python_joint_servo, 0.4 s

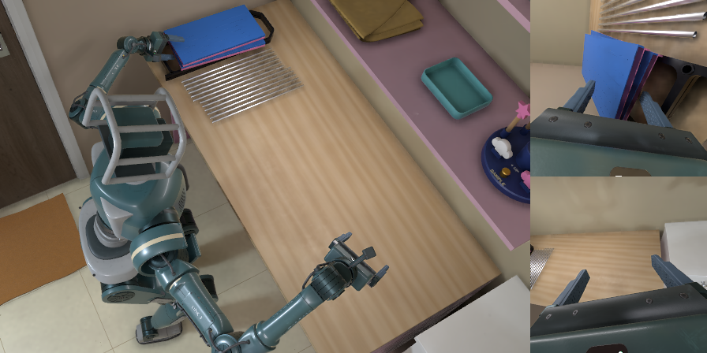R joints 111 75 -69 87 -76 77 -9, 514 -413 446, 74 36 -57, 44 -90 0, 110. L joints -36 37 64 93 -92 53 -134, 296 682 78, 86 15 -49, -48 -9 -87, 80. Torso joints 309. Base. Camera 8 -785 1728, 23 44 -87, 94 -32 8
right.servo_j([1.936, 1.312, -1.202, 1.517, -1.328, 1.345, -0.157])
right.gripper.move(0.110)
left.servo_j([-0.635, 0.650, 1.120, 1.620, -1.609, 0.926, -2.333])
left.gripper.move(0.080)
torso.move(0.309)
base.move(0.000, 0.000, 0.000)

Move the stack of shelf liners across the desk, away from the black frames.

left.servo_j([-0.496, 0.639, 1.021, 1.526, -1.574, 0.829, -2.461])
